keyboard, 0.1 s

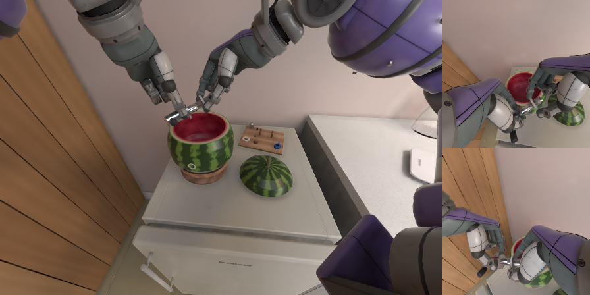R -34 136 295, -51 79 -34, -43 11 90, 15, tips 14 25 124, 15 67 126, 7 44 67, -10 42 59. L -76 144 273, 40 91 -14, 35 -29 -89, 7, tips 15 -32 124, 15 -64 125, 6 -45 63, -10 -43 56. Base. Head -33 41. Camera 451, 0 66 76, 100 0 0

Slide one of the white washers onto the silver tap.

R> a2 f1 s1 x15 L> x7
